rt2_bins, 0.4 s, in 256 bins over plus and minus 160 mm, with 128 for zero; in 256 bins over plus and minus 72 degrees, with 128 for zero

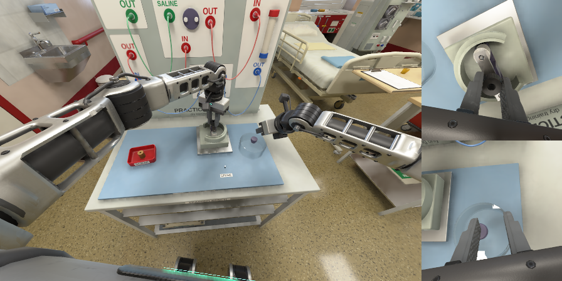R 556 -162 130, 57 22 -79, 36 -93 0, 34. L 580 47 130, 0 0 -100, 44 90 0, 24. Base. Head 6 48. Camera 117 8 534, 66 7 -75, 11 -99 0

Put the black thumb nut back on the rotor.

0 128 128 128 128 128 128 177 128 128 128 128 128 127 174 128 128 128 128 128
